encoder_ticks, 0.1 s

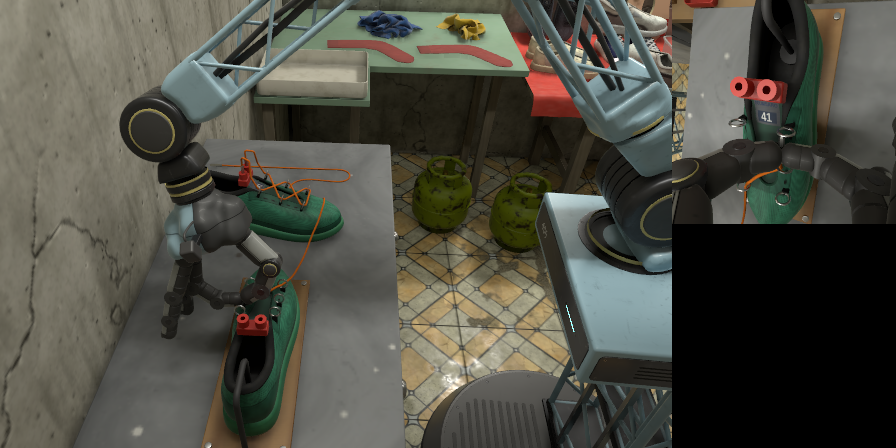R joints -5 34 9 94 12 69 1, 664 200 104, -32 22 -92, 95 14 -30, 0, tips 0 -14 158, 30 108 170, 0 7 160, -30 101 174. Torso joints 523. Camera 481 700 701, 7 -75 -65, -99 -10 1
1996,2436,2155,3112,2190,2833,2061,0,0,-14,158,30,108,170,0,7,160,-30,101,174,523

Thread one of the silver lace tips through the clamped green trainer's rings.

2008,2442,2164,3120,2207,2820,2042,0,0,-11,156,30,106,171,0,2,158,-30,99,175,523
